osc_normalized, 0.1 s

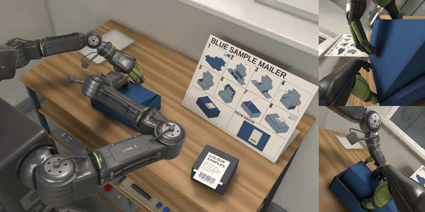R 491 -3 104, 22 6 -97, 93 27 23, 71, tips 15 4 124, 21 91 126, 4 90 125, -12 89 122, -27 90 109. L 615 27 61, 30 -13 -94, -4 99 -15, 80, tips 15 1 125, 24 -95 126, 6 -94 125, -10 -41 66, -22 -39 59. Base. Camera -131 -680 999, 54 41 -73, 60 -80 0

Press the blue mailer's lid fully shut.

[0.000, 0.000, 0.000, 0.000, 0.000, 0.000, -0.17, 0.000, 0.000, 0.000, 0.000, 0.000, 0.000, 0.000, 0.000, 0.000, 0.000, 0.000, 0.000, 0.000, 0.000, 0.000, 0.000, 0.000, 0.000, 0.000, 0.000, 0.000, -0.67, 0.000, 0.000, 0.000, 0.000, 0.000, 0.000, 0.000, 0.000, 0.000, 0.000, 0.000, 0.000, 0.000, 0.000, 0.000, 0.000, 0.000, 0.000]
